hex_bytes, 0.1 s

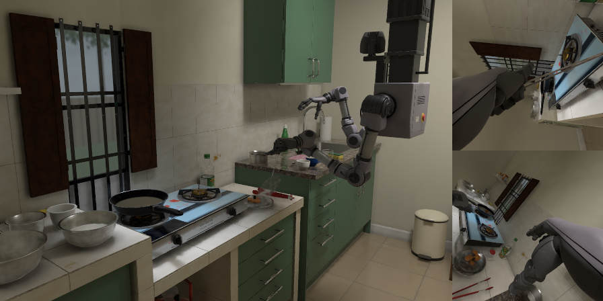R 510 184 2196, -50 86 -5, -85 -50 -18, 96, tips 16 -12 123, 26 105 124, 5 106 125, -16 107 122, -39 99 105. L 242 369 1743, -48 57 -66, 87 38 -31, 0, tips 64 -96 79, 22 -45 58, 5 -44 53, -12 -43 49, -29 -44 51. Base. Camera 1469, 0 19 98, 100 1 0

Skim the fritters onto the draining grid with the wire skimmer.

80080080080080080000080080080080080080080080080080080080080080080075088B81B854852758FFF800800800800800800800800800800800800800800800800800800
